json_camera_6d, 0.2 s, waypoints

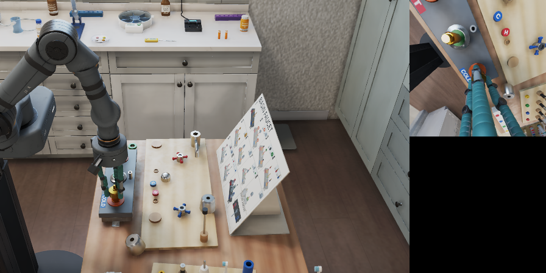R -284 172 1414, -4 80 60, 94 -18 30, 35. Base. Camera 1093, 4 -80 -60
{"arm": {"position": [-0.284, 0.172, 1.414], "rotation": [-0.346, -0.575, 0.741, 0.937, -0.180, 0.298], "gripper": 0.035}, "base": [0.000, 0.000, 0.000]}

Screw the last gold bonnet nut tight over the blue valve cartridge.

{"arm": {"position": [-0.284, 0.171, 1.413], "rotation": [-0.347, -0.579, 0.738, 0.937, -0.187, 0.294], "gripper": 0.026}, "base": [0.000, 0.000, 0.000]}
